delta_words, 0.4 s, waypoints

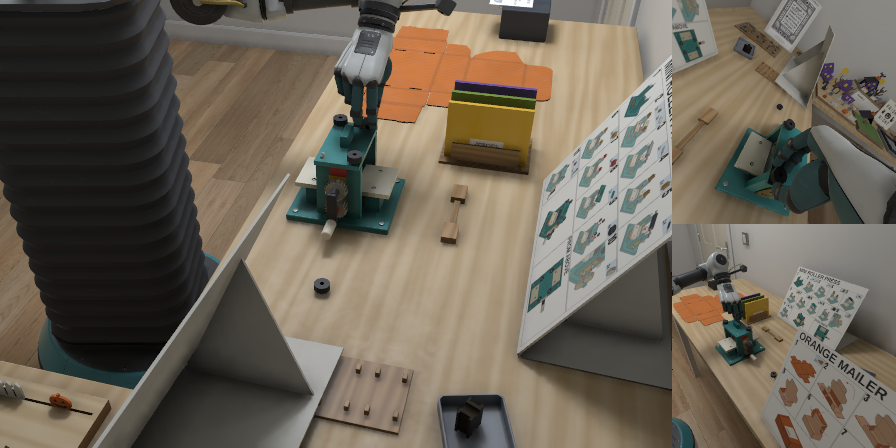R 49 583 1038, -1 100 0, -38 0 -92, 17, tips 12 30 124, 25 61 126, 6 62 125, -10 43 55, -22 42 50. Base. Camera 720, -1 61 79, 100 1 0

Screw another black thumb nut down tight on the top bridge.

R right 1 up 1 ccw 45 open 15t502493500i500509500m500509500r500498505l501498505 B500501500
